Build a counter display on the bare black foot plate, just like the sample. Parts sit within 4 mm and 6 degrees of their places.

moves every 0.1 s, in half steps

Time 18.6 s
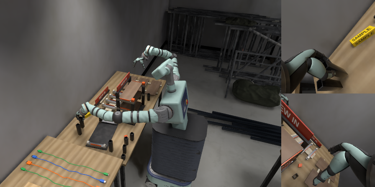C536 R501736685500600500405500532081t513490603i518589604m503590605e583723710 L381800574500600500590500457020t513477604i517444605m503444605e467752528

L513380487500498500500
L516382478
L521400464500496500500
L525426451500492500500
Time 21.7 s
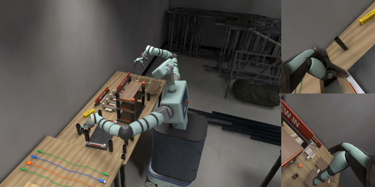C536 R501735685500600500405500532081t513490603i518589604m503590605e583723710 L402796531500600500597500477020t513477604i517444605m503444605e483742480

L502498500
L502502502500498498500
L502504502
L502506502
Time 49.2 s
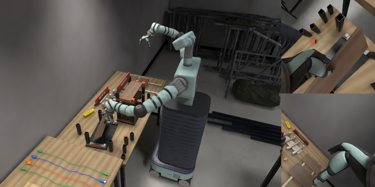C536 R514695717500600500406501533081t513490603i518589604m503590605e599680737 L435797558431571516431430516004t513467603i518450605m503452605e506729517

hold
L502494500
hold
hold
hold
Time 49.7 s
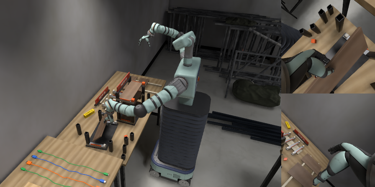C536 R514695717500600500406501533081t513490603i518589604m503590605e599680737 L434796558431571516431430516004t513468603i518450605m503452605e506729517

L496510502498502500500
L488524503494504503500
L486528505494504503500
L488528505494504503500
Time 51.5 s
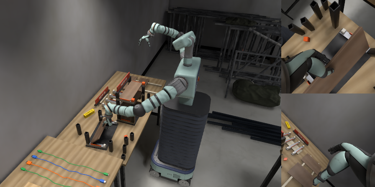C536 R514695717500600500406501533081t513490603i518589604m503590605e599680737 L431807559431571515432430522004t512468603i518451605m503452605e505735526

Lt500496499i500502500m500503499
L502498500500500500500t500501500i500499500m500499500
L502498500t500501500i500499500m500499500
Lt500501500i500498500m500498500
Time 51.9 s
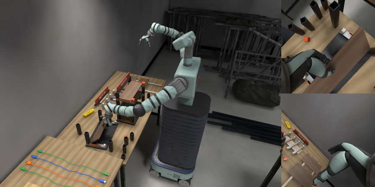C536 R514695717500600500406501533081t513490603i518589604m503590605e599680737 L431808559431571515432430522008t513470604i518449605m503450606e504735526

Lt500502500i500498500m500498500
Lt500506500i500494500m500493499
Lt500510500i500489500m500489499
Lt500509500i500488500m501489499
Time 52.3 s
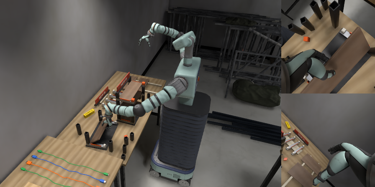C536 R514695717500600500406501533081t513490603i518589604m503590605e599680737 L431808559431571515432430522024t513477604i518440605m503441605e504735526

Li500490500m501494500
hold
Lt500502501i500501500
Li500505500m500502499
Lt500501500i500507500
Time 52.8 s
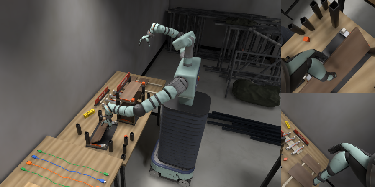C536 R514695717500600500406501533081t513490603i518589604m503590605e599680737 L431808559431571515432430522033t512481605i518435605m503436605e504735526

L502498500m500503500
L504500498504496500500
L508504497508492499500i500503500
L512514497508494499500m500501500
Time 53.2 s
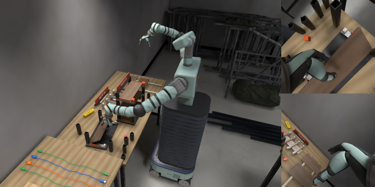C536 R514695717500600500406501533081t513490603i518589604m503590605e599680737 L431808559431571515432429518030t512482604i518439605m504439605e505735526

L516524496
L514528497
L512528497
L510524497
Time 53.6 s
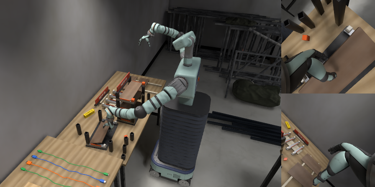C536 R514695717500600500406501533081t513490603i518589604m503590605e599680737 L434815558431571516431429516030t512482604i518440605m504439605e507739526

L508520497
L506520499i499501500
L506520499
L506520499
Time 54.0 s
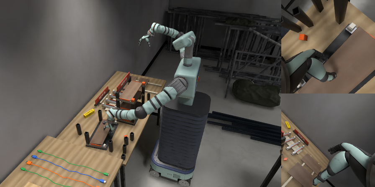C536 R514695717500600500406501533081t513490603i518589604m503590605e599680737 L435820558431571516431429516029t512482604i517440605m504439605e507741528

L504518498
L504510498
L506504499
L522498496i501500500
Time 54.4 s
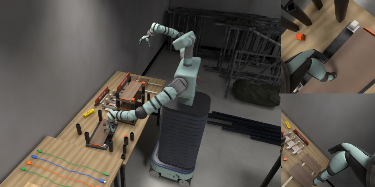C536 R514695717500600500406501533081t513490603i518589604m503590605e599680737 L435824558431571516431429517029t512482604i517441605m504439605e508743529

L537496492
L531496491
L516496494i500499500e501492490
L508498497e496494498
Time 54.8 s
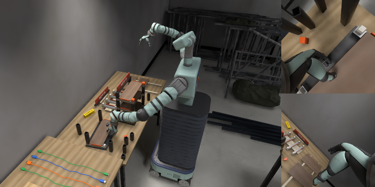C536 R514695717500600500406500533081t513490603i518589604m503590605e599680737 L441823556431571516431429516029t512482604i518440605m504439605e510742523

L504496500
hold
hold
hold
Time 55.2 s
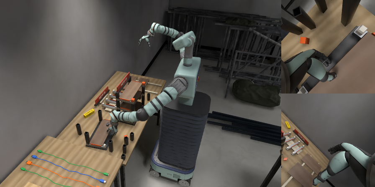C536 R514695717500600499406501533081t513490603i518589604m503590605e599680737 L441823557431571516431429516030t512482604i518440605m504440605e510741522

L504470498t500503500i500497500m500497500
L504444498500496498500t500507500i500493500m500493500
L503438494499482494500
L503442490499466492500
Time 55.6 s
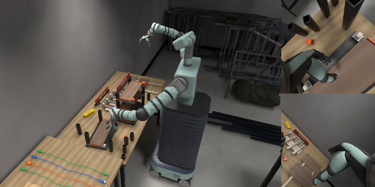C536 R514695717500600500406501533081t513490603i518589604m503590605e599680737 L442815556432572511429431512040t512487604i518434606m503434605e509737518

L504456483499450488500
L506470477500440484500i500499500
L506478475502436482500
L503478474504434483500
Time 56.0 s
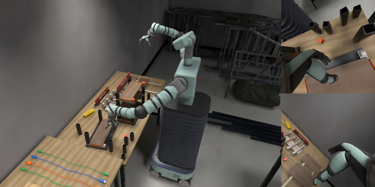C536 R514695717500600500406501533081t513490603i518589604m503590605e599680737 L443808550441579484423439480043t512488604i518433605m503433605e507732519

L503478474507434485500
L503478472509434485500
L505478471511434487500
L505480471513434489500
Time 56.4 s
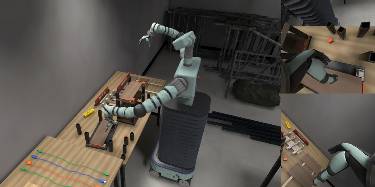C536 R514695717500600500406501533081t513490603i518589604m503590605e599680737 L444804544464586465438450440044t512489604i518433605m503433605e506730519

L505480469513434489500
L503480470515436490500
L505480469516436494500
L505478467516434496500
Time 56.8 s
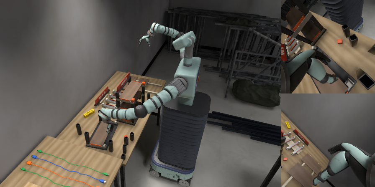C536 R514695717500600500406501533081t513490603i518589604m503590605e599680737 L445800537489592463472461412044t512489604i518433605m503433605e507728515

L505480467518434498500e520484462
L507480467518436500500
L507482467516436502500
L507486467517436504500
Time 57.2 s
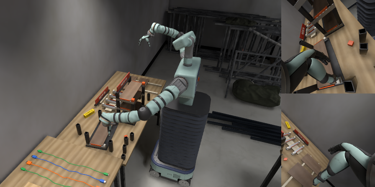C536 R514695717500600500406501533081t513490603i518589604m503590605e599680737 L447797530505596474519473406044t512489604i518432605m503433605e513724505

L509488467517434506500
L509488467517436508500
L509490471515440511500
L509492473511444511500
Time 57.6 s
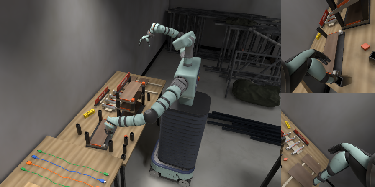C536 R514695717500600500406501533081t513490603i518589604m503590605e599680737 L448795524509599489563486423044t512489604i518432605m503433605e523720494

L506494479509456509500
L505496485507468507500
L507498485505470506500e509476489
L507498485503470506500
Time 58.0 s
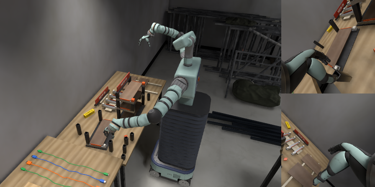C536 R514695717500600500406501533081t513490603i518589604m503590605e599680737 L449795520505600496581493442044t512489604i518432605m503433605e527715490

L505498485503470508500
L507500485505472508500
L505502491503480506500
L504502498
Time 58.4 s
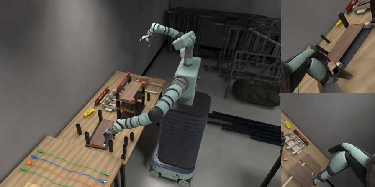C536 R514695717500600500406501533081t513490603i518589604m503590605e599680737 L449795517501600499592499461044t512489604i518432605m503433605e528711489

L502502500500498500500
L502500500
L502498500
hold
hold
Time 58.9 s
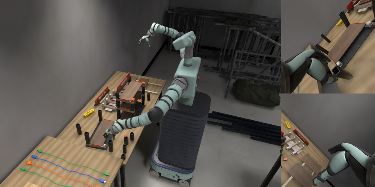C536 R514695717500600500406501533081t513490603i518589604m503590605e599680737 L449796517501600500593499463044t512489604i518432605m503433605e528711489

L502514500t500496500i500505500m500505500
L502532500t501495500i500503500m500501500
L502540500t500498500m500501500
L502542500t500498500i500502500m500501500
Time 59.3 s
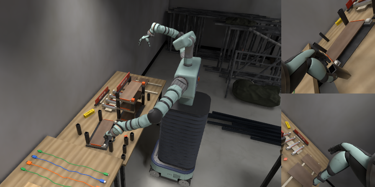C536 R514695717500600500406501533081t513490603i518589604m503590605e599680737 L450802517501600500593499463038t513485604i518436605m504435605e528716490

L502540500t501492499i500506499m500504499
L502532500t500496500i500504500m500505500
L502516500t500493500i500508500m500509500
Lt499491500i500510500m500511500
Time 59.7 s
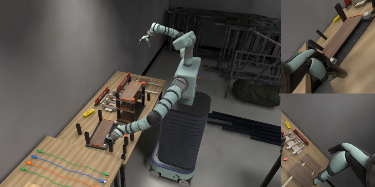C536 R514695717500600500406501533081t513490603i518589604m503590605e599680737 L449810517501600500593499463027t513480604i518441605m504440605e527722492

L502498500t500499500i500501500m500499500
Lt501495499i500503499m500499500
Lt501488496i499506497m500501498
Lt501486496i499509497m500504498
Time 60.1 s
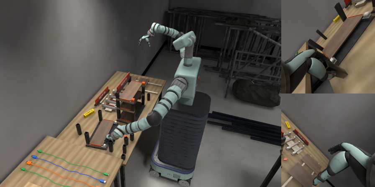C536 R514695717500600500406501533081t513490603i518589604m503590605e599680737 L450810517501600499593499463022t513477604i518444605m503442605e527722492

L502496500
Lt501486496i500511497m500505499
hold
hold
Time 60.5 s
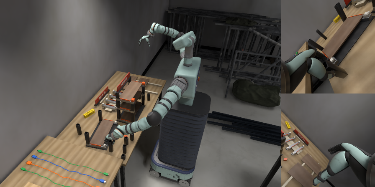C536 R514695717500600500406501533081t513490603i518589604m503590605e599680737 L450810517501600500593499463021t513476604i518444605m503443605e527722492

L502468502
L500442502
L492428505500496502500
L481428512500492500500
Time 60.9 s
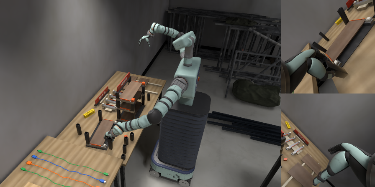C536 R514695717500600500406501533081t513490603i518589604m503590605e599680737 L449800517500600499593500464021t513477604i518444605m503443605e528715490

L474442517500490500500
L468462517500490500500
L466480517500488500500
L465492516500488500500
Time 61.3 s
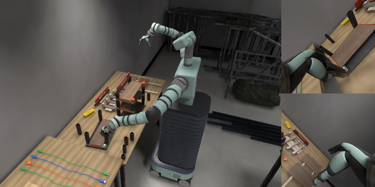C536 R514695717500600500406501533081t513490603i518589604m503590605e599680737 L442792520501600499595499470021t513477604i518444605m503443605e524713492

L471504513500490500500
L479514510500492500500
L491514507
L498506504
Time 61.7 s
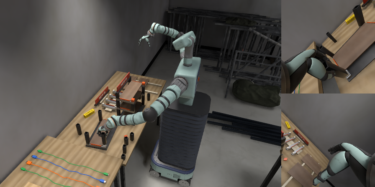C536 R514695717500600500406501533081t513490603i518589604m503590605e599680737 L436795523501600499597499477021t513477604i518444605m503443605e520718496

L502500500
L504498500500500502500
hold
L502496500
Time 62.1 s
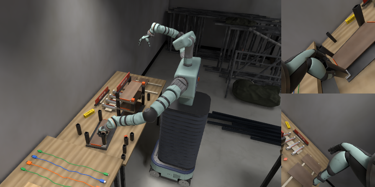C536 R514695717500600500406501533081t513490603i518589604m503590605e599680737 L436796523501600500597499477021t513477604i518444605m503443605e521718496

hold
hold
L502496502
L502500502496498500500
L502502502494496501500
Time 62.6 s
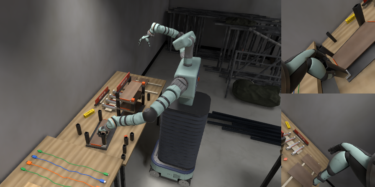C536 R514695717500600500406501533081t513490603i518589604m503590605e599680737 L436797523500600498597499478021t513477604i518444605m503443605e520719496

L502504504
L504506502
L504506500
L502506500
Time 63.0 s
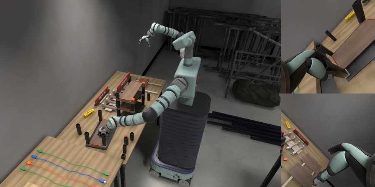C536 R514695717500600500406501533081t513490603i518589604m503590605e599680737 L436799523500600497598499479021t513477604i518444605m503443605e520720496

L502506500
L502506500t503485496
L502506502
L502506502
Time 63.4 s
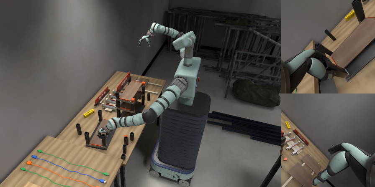C536 R514695717500600500406501533081t513490603i518589604m503590605e599680737 L436801523500600497598499479021t513476604i518444605m503443605e520721497

L504506500
L504506500
hold
hold
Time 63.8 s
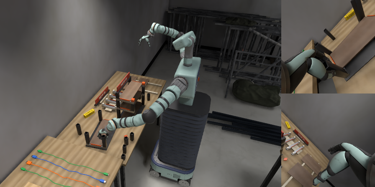C536 R514695717500600500406501533081t513490603i518589604m503590605e599680737 L436803523500600497598499479020t514476604i518444605m503443605e520723498

hold
hold
L502496502t501486496e510524499
Le518546500
Le522550502
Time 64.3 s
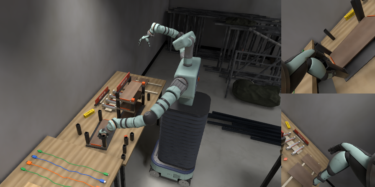C536 R514695717500600500406501533081t513490603i518589604m503590605e599680737 L436803523501600497598499479020t514476604i518444605m503443605e522727497

Le521550506
Le521554510
Le520556516
Le520558522
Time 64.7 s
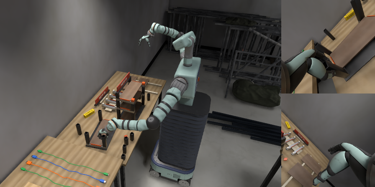C536 R514695717500600500406501533081t513490603i518589604m503590605e599680737 L436803523501600497598499479021t514477604i518444605m503443605e527739499

Le517558528
L502496498e513544525
Le505520514
Lt500485496
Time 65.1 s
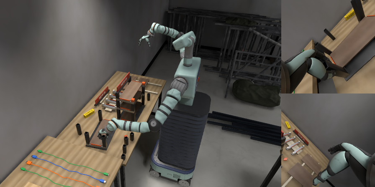C536 R514695717500600500406501533081t513490603i518589604m503590605e599680737 L436803523501600497598499479021t513477604i518444605m503443605e530748503

hold
hold
Lt500491497i500506498m500502499
Lt500499500i500501500m500501500
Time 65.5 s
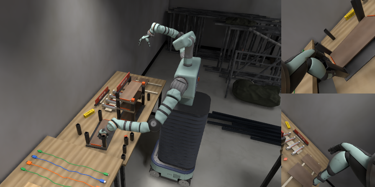C536 R514695717500600500406501533081t513490603i518589604m503590605e599680737 L436803523500600497598499479021t513477604i518444605m503443605e530748504

Lt500501500i500499500m500499500
Lt500501500i500499500m500499500
Lt500502500i500498500m500498500
Lt500502500i500497500m500497500
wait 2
